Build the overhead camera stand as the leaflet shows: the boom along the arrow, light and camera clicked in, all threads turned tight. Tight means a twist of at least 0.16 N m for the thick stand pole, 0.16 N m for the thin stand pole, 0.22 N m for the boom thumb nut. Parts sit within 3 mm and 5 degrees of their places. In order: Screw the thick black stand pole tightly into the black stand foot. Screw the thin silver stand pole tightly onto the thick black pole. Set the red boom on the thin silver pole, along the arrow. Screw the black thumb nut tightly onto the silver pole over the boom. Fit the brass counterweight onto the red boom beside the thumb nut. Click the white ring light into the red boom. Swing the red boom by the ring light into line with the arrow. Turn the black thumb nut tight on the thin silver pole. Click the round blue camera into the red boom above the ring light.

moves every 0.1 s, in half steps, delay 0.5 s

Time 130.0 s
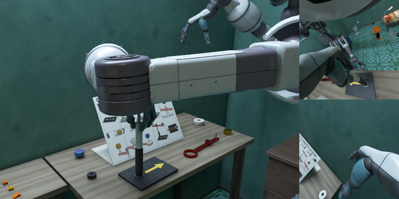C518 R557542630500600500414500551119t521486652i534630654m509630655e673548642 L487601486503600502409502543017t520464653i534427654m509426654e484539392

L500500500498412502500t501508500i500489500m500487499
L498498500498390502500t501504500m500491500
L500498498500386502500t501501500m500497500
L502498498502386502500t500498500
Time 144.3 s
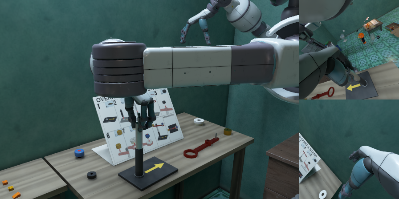C518 R557542629500600500414500551119t521486652i534630654m509630655e673548642 L487602486500600500420500560016t522462653i534426655m509426655e481533400

L500500500t500502500i499498500m501498500
Lt500506500i499493499m500493499
L500500500t499508500i499488499m500489499
Lm500491499
Li500496500m500496500
Lt499500500
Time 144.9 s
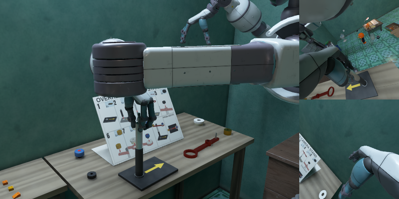C518 R557542629500600500414500551119t521486652i534630654m509630655e674548642 L487601487500600500420500560020t522464653i534424656m509423656e481533400

Lt500499500m500501500
hold
hold
hold
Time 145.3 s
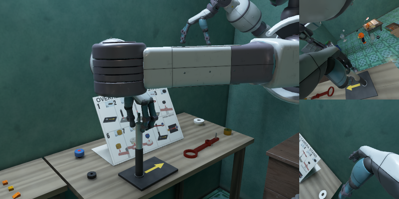C518 R557542629500600500414500551119t521486652i534630654m509630655e674548642 L487601487500600500420500560038t522471653i533413655m509413655e481533400

L500500500500496500500
L500500500500462500500
L500500500500418500500e518502444
L500502498500390500500
L500500498502384500500e540502400
L500500498502382500500
L500500498502382500500t500499500i500501500m500501500e556496390
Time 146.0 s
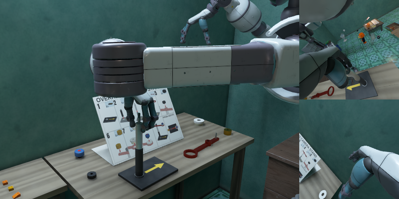C518 R557542630500600500414500551119t521486652i534630654m509630655e674548642 L487601487500600500418500557038t521471653i533413655m509413655e481533400

L502502498504384500500t500496500i500505500m500505500
L502498500504386500500t500495500i500505500
L500498498504394500500t500495500i500506500m500505500
L500498498504404500500t500496500i500506500m500505500e558496426
